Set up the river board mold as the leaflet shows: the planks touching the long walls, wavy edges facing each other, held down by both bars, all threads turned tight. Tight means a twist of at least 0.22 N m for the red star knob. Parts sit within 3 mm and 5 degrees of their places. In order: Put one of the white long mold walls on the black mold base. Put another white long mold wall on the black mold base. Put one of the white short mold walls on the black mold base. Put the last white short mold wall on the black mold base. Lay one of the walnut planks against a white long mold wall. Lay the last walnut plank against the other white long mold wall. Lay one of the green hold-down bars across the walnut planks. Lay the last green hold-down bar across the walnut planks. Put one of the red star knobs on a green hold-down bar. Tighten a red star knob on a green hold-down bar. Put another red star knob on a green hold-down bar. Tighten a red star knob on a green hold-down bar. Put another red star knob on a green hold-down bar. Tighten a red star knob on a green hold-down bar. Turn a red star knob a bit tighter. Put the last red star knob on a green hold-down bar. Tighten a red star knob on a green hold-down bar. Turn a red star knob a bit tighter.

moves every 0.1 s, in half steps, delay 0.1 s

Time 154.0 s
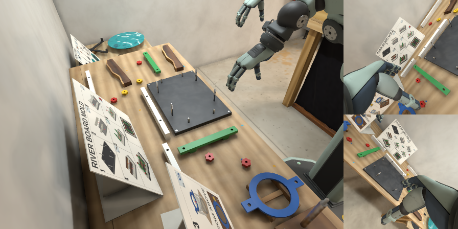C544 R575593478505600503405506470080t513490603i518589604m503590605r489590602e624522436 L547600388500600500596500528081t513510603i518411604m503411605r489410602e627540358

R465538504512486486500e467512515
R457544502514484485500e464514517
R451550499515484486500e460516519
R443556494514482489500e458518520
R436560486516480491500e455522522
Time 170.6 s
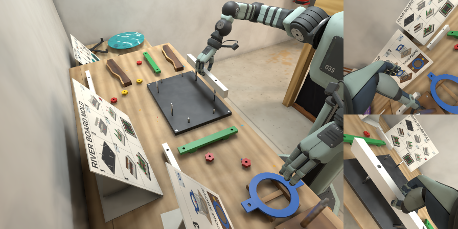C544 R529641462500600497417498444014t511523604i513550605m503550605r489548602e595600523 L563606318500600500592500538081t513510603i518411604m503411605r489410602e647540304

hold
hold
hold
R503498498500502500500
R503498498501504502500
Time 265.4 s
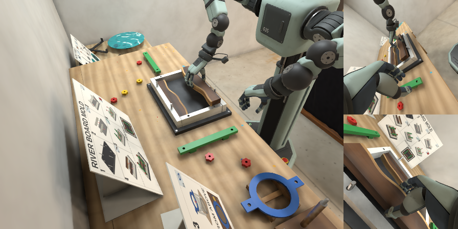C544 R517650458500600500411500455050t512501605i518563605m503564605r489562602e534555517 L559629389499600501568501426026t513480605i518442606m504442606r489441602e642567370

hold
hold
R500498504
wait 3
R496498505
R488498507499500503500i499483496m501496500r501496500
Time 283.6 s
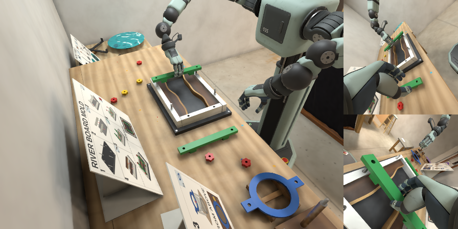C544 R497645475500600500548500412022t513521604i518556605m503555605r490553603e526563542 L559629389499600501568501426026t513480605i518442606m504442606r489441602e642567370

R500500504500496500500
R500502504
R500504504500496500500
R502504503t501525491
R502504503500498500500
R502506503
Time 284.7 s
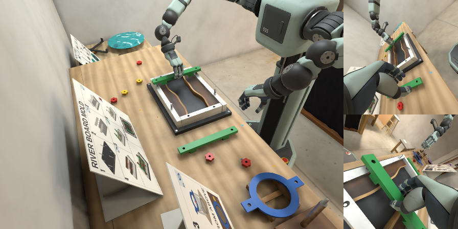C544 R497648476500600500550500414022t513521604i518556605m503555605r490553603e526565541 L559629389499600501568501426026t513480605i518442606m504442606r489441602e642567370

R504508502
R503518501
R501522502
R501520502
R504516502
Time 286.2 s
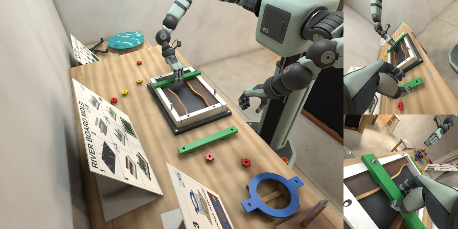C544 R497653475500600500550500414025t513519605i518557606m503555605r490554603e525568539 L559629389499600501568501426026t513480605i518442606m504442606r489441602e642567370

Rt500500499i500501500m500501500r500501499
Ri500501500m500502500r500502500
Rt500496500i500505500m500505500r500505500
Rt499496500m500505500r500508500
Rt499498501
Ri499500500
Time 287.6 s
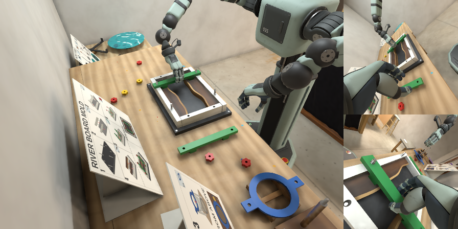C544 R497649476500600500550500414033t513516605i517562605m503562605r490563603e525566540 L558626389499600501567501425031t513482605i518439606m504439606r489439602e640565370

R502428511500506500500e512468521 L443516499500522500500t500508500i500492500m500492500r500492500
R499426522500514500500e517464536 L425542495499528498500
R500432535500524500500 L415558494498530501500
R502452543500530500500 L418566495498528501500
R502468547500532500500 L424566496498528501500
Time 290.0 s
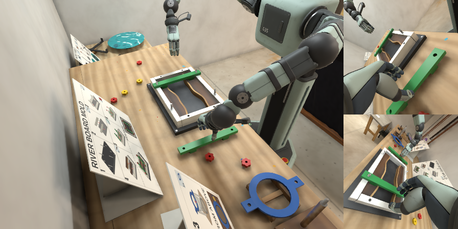C544 R497628495500600500502500400033t513516605i517562605m503562605r490563603e538554569 L524657386500600500530500405046t513490605i518431606m504431606r489431602e590577383

L504538502t500497500i500502500m500502500r500502500
L503530501500500500500t500496500i500501500m500501500r500503500
L503520501t500491499i500504499m500503499
L504510502t500499500i500502500m500502500
hold
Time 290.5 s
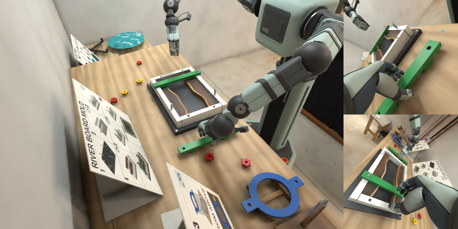C544 R497628495500600500502500400033t513516605i517562605m503562605r490563603e538554569 L524665386500600500529500404038t513484604i518434605m504433605r489434602e588582383

hold
Lt500499500i500502500m500502500r500502500
Lt500495500i500505500m500505500r500506500
Li500506500m500506500
Lt500496500i500506500m500506500r500506500
Lt500496500i500506500m500506500r500506500
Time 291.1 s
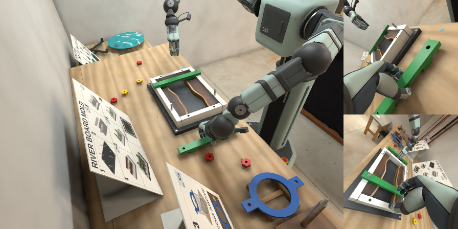C544 R497628495500600500502500400033t513516605i517562605m503562605r490563603e538554569 L524665386500600500529500404030t513482605i518439606m504439606r489439603e588582383

Lt500496500i500506500m500506500r500506500
Lt500498500i500501500m500506500r500506500
Li500503499m500501499r500506500
Lt501488497i500507498m500502498
Lt502477493i499512496m500504497r500504499
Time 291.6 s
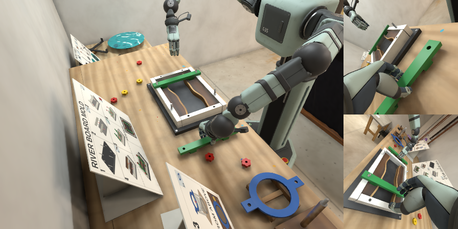C544 R497628495500600500502500400033t513516605i517562605m503562605r490563603e538554569 L524665387500600500529500404026t513482605i518443606m504444606r489447603e588582383

Lt502472490i499514496m500506498r500505498
Li499515495r501506498
Lm500507498
Li500516495r501505498
hold
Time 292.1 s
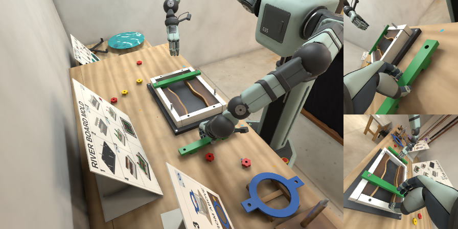C544 R497628495500600500502500400033t513516605i517562605m503562605r490563603e538554569 L524665386500600500529500404022t514479605i517444605m503445605r489447603e588582383

L503496501
L503480501
L502460503
L499440514
L497428527
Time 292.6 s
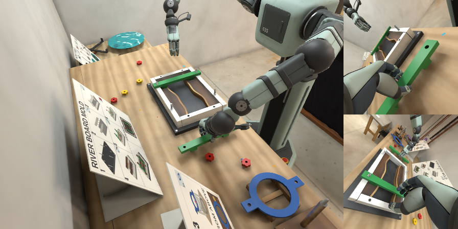C544 R497628495500600500502500400033t513516605i517562605m503562605r490563603e538554569 L524658387500600500529500404022t514479605i518444605m503445605r489447603e590577383

L490430554
L485442581
L481456597t500474491m500506498e489480516
L479468603
L480478604
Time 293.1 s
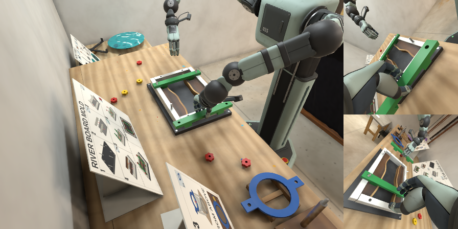C544 R497628495500600500502500400033t513516605i517562605m503562605r490563603e538554569 L519644408500600500529500404022t514479605i518444605m503445605r489447603e590568386

L480480604
L483486594
L486492583
L491504559
L495512538t499474491
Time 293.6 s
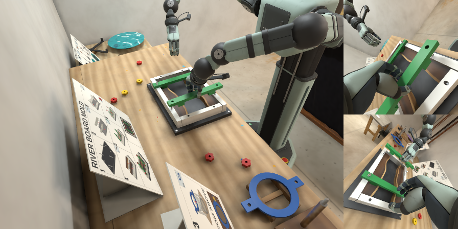C544 R497628495500600500502500400033t513516605i517562605m503562605r490563603e538554569 L514642431500600500529500404022t514479605i518444605m503445605r489447603e583566392

R503498498 L498514520
L500510507
L503506501
hold
hold
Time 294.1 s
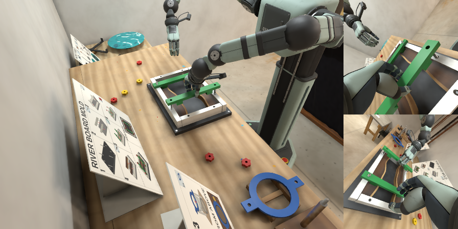C544 R497628495500600500502500400033t513516605i517562605m503562605r490563603e538554569 L514645434500600500529500404022t513479605i518444605m503445605r489447603e582568393

hold
L502504499501504502500
L503508498503506501500
L504510500
L503508501
L503508501
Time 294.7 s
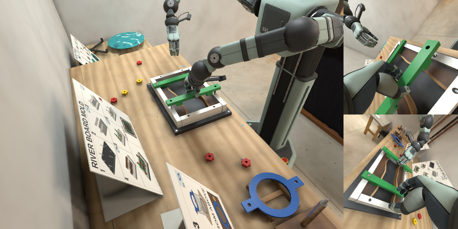C544 R497628495500600500502500400033t513516605i517562605m503562605r490563603e538554569 L514647434500600501527501404022t513479605i518444605m503445605r489447603e581569393

L504506500
L504504500
hold
hold
hold
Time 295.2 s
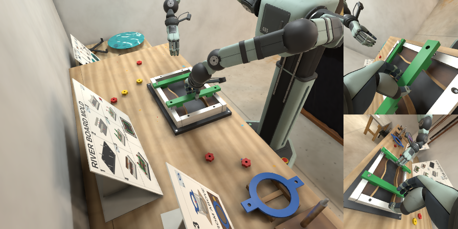C544 R497628495500600500502500400033t513516605i517562605m503562605r490563603e538554569 L514648434500600501527501404022t513479605i518444605m503445605r489447603e581570393

L503506501
L503516501
L502522499
L502520499
L503514501
L503508501
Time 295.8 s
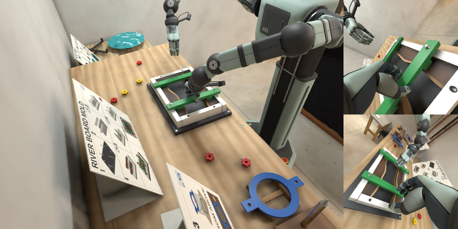C544 R497628495500600500502500400033t513516605i517562605m503562605r490563603e538554569 L514653434500600501527501404022t513479605i518444605m503445605r489447603e580573394

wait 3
Lt499480494i500511497m501504499r500504498
Lt499493498i500504499m500501499r500501500
Lt500501500i500499500m499500500r500499500
Lm500499500
Li500499500m500499500r500499500
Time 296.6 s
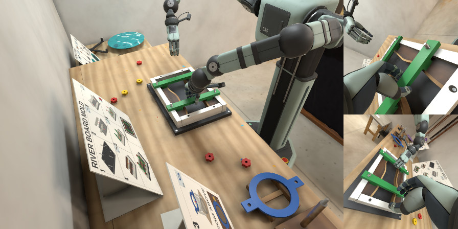C544 R497628495500600500502500400033t513516605i517562605m503562605r490563603e538554569 L514654434500600501527501404026t513482605i518442606m503444605r489445603e580573394

Lt500500499i500499500m500499500r500499500
Lt500502500i500497500m500497500r500497500
Lt500505500i500495500m500495500r500493500
Lt500503500i500497500r500493499
Lt500501500
Lt500499500
hold
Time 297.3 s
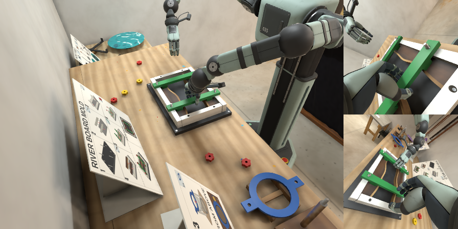C544 R497628495500600500502500400033t513516605i517562605m503562605r490563603e538554569 L514654434500600501527501404034t513485605i518438606m503438605r489437602e580573394

Lt500499500
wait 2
Rt500499500i500502500
Rt499494501i499508501m500493497r500495498
Rt500484501i498517501m501482483r500483489
Rt500478499i496523499m501476467r501473473
Rt500479498m501483463r502477461
Ri498510497m501494476r502488468
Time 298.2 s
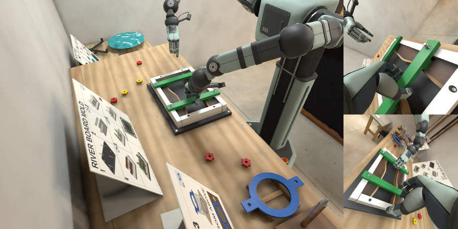C544 R497628495500600500502500400050t513499605i515583606m504540580r491540583e538554569 L514654434500600501527501404033t513484605i518438606m503438605r489437602e580573394

Rr501497483
Ri499502499m500500496r500499494
Rr500500496
Rm500499499
Rr500501498
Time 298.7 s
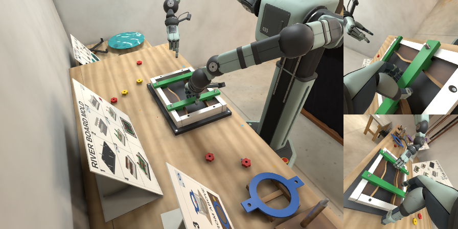C544 R497628495500600500502500400059t512489603i513586605m505537562r492533557e538554569 L514654434500600501527501404033t513484605i518438606m503438605r489437602e580573394

hold
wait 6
R501482502500502500500t500508502i500497501 L502476499
R498468504500506500500t500511502i500493501 L503452498
R488468514501514502500t500513501i500490500 L508428490500496500500e518468492
R477480523501522502500t500512500i500490500 L517418478499490498500e531464482
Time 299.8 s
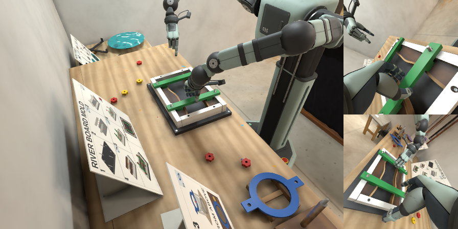C544 R496624496500600500499500400048t512497605i513581606m505536563r492534556e540552570 L514648434500600501527501404033t513484605i518438606m503438605r489437602e582568393

R465498532500528500500t500509499i500491499 L531424454499482498500e552462467
R459512536500532500500t500504500i500496500 L544440432500472500500
R457520537500536500500t500504500i500496500 L552458418500466500500
R459520536500536500500t500503500i500497500 L554472415499464498500
R459522536500536500500t501511499i501489499m500500498r500500498 L552482418499466498500
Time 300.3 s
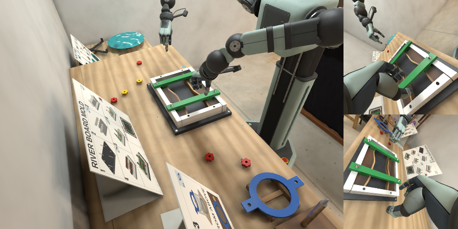C544 R486626505500600500470500405032t512508605i513570605m505536563r492534556e540555574 L523631418500600501549500413033t513484605i518438606m503438605r489437602e602561381

R457524537501536502500t501500500i500498500m500501500r500500499 L546486429498470501500
R456526540501534502500t500502500i500497500m500501500 L536490446498476501500
R456524540500534500500t499497500i499504500m500500501r500500501 L526494461499482498500
R455524538500536500500 L514496480
R455524538501536502500t500499500i500502500
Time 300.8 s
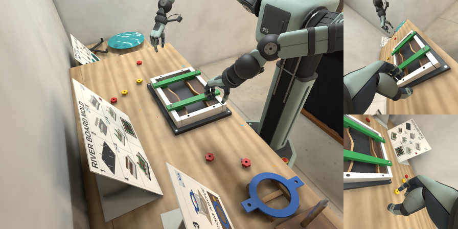C544 R473632515501600500441501419027t513512604i513566605m505537562r492534555e539559575 L533628403500600500567500426033t513484605i518438606m503438605r489437602e615561375

R458524539499534503500 L502500499500500500500
R460524538498534501500
R458524539500536500500
R457522537501536502500
R459522536501534502500
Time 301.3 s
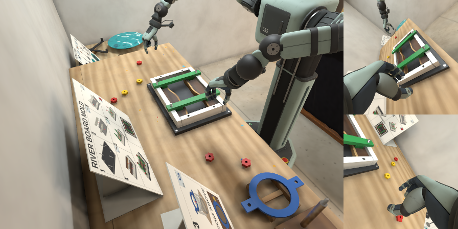C544 R461639525500600500418500443028t513511604i513568605m505537563r492534555e535563573 L533629402500600500568500426033t513484605i518438606m503438605r489437602e615561375

R459524536500534500500
R458524539500536500500
R458524539501536502500
R457524537499536503500 L503498501
R459524536498534501500
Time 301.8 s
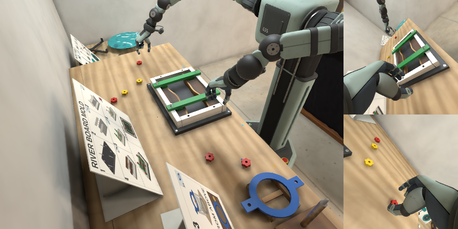C544 R449646535500600501404500473028t513511604i513568605m505537563r492534555e530568567 L533629402500600500568500426033t513484605i518438606m503438605r489437602e615561375

R464526533500530500500
R470526527501526502500
R478526522501520502500
R488526514501514502500
R495520508
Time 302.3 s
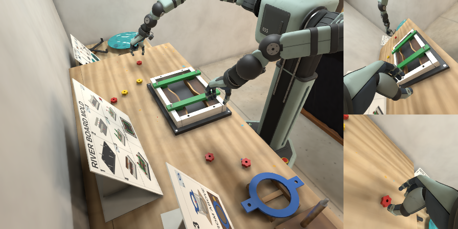C544 R440654543500600501400500497028t513511604i513568605m505537563r492534555e526576560 L533629402500600500567500426033t513484605i518438606m503438605r489437602e615561375

R499512503500502500500
R503506501
hold
hold
R503498501
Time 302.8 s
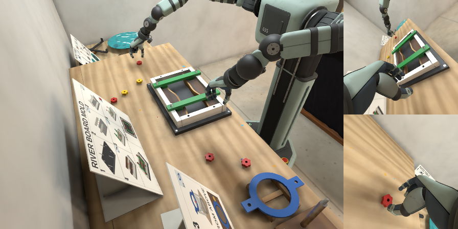C544 R439657543500600501400500499028t513511604i513568605m505537563r492534555e526577559 L533628402500600500568500426033t513484605i518438606m503438605r489437602e615561375

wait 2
R504514502
R502530503
R502538503498500501500
R503538501t500502500i500498500
R503532501t500503500i500497500
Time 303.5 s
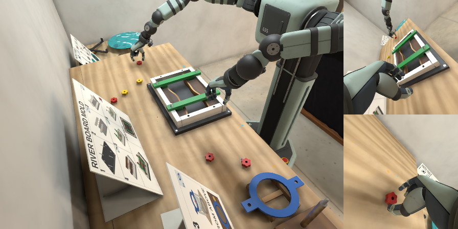C544 R439664544500600500400500499028t513512604i513567605m505537563r492534555e525582559 L533629402500600500568500426033t513484605i518438606m503438605r489437602e615561375

R503522501t500508500i500493500m500500498r500500499
R503510501t500501500i500499500m500500499r499500500
Rm500500501r500500501
Rt500498500i500502500m500500501r500500501
Rt500501500i500498500
Rt500505500i500495500
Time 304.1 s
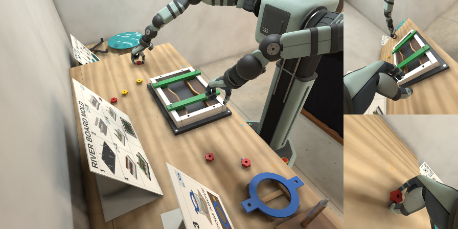C544 R439667544500600500400500499024t513514604i513565605m505537562r492534556e524584558 L533628402500600500567500426033t513484605i518438606m503438605r489437602e615561375

hold
Rt500505500i500496500
Rt500504500i500496500
Rt500504500i500496500
Rt500501500i500498500
Rt501506499i501494499m500500499r500500498
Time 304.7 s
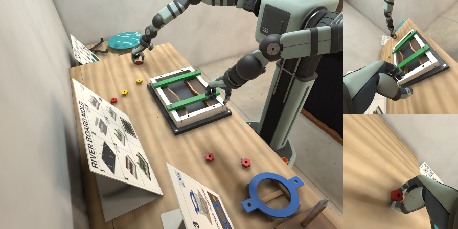C544 R439667544500600500400500499015t513520605i513559606m505537562r492534556e524584558 L533628402500600500568500426033t513484605i518438606m503438605r489437602e615561375

Rt501511497i501489497m500500497
Rt501512497i501488497r500500497
Rt501513497i502487497m500500497
Ri502487497m500500497r500500498
Rr500500498
Rm500500497r500500498
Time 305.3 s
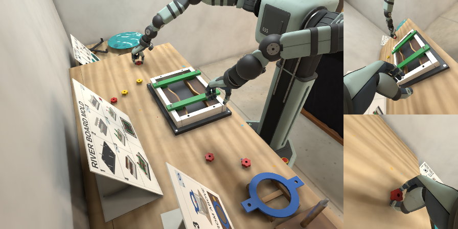C544 R439667544500600500400500499014t513521604i514558605m505537557r492534552e524584558 L533628402500600500567500426033t513484605i518438606m503438605r489437602e615561375

hold
R504494500m500500498r500500498
R504480500m500500498r500500498e499498503
R504462500
R509444495m500501498r500501498
R520432486
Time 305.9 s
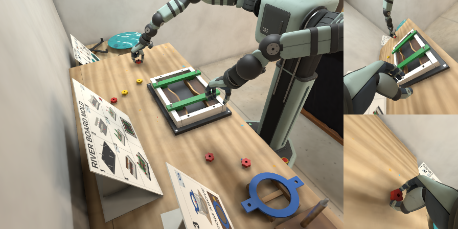C544 R439662543500600500400500499014t513521604i513558605m505537554r492534549e525580560 L533628402500600500567500426033t513484605i518438606m503438605r489437602e615560375

R543434470
R565444457
R578460447t501513497r500501499
R582474442
R582482442
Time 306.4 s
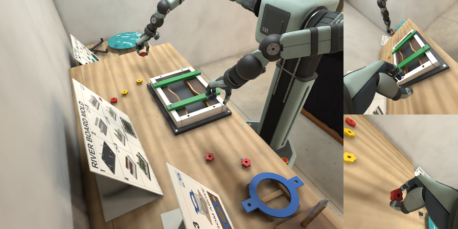C544 R454649533499600500400499499014t513521604i513558605m505538553r492535547e531566567 L533628402500600500568500426033t513484605i518438606m503438605r489437602e615560375

R584486441e509480504
R584486441
R586488440499498498500
R586486440
R586488440
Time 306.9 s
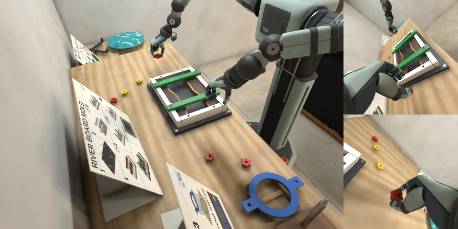C544 R476645518499600500400499498014t513521604i513558605m505538553r491536547e533560566 L533628402500600500567500426033t513484605i518438606m503438605r489437602e615560375

R584486439
R587488439
R586488440499500498500
R586488440
R587488442e503476422
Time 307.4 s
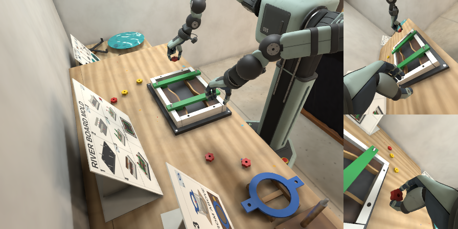C544 R498642502499600500400499498014t513521604i513558605m505538553r491536547e533551550 L533629402500600500567500426033t513484605i518438606m503438605r489437602e615560375

R587490442
R580496446499500498500
R569500455e526470415
R549508469e522480431
R531516482e509498453
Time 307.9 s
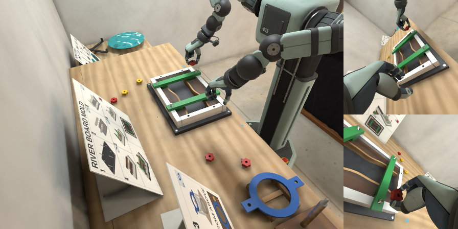C544 R518641488499600500400499498014t513521604i513558605m505538553r491536547e538545528 L533629402500600500567500426033t513484605i518438606m503438605r489437602e615560375

R517518493499500498500e497508476
R505514501
R501506502
hold
hold
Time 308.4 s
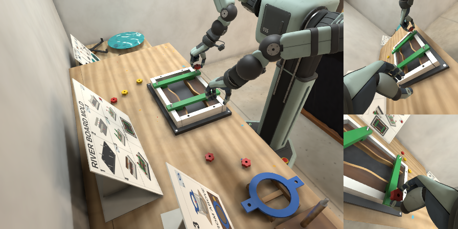C544 R521644486500600500400500498014t513521604i513558605m505538553r491536547e538546524 L533629402500600500567500426033t513484605i518438606m503438605r489437602e615560375

hold
R502500503
hold
hold
R498502504
R494504506
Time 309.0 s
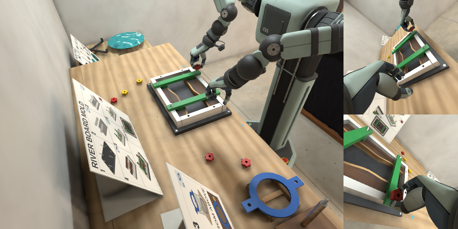C544 R521644486500600500400500498014t513521604i513558605m505538553r491536547e538546524 L533629402500600500568500426033t513484605i518438606m503438605r489437602e615560375

R492504507
R495506508
R499508505
R499508503
R501508502
